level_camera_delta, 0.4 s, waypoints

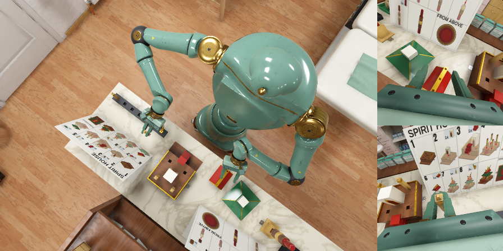R -216 1121 142, -47 63 -62, -79 0 61, 15. L 199 1163 -84, -23 67 -71, -95 0 30, 58. Base. Camera 2166, 0 99 16, 100 0 0

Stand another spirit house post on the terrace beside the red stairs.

R603514377500500501486 L500500500500500500501 B500500500
